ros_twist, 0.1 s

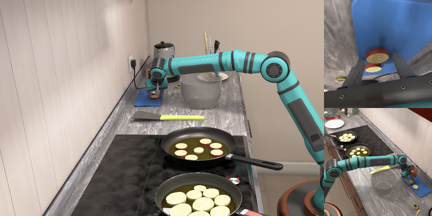R 692 -683 23, -5 -57 -82, 100 -10 0, 60. Camera 1311 1169 717, -31 -88 -37, -93 35 -5

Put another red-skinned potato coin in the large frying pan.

twist: {linear: {x: 0.000, y: 0.000, z: 0.000}, angular: {x: 0.00, y: 0.00, z: 0.00}}
gripper: {position: 0.057}
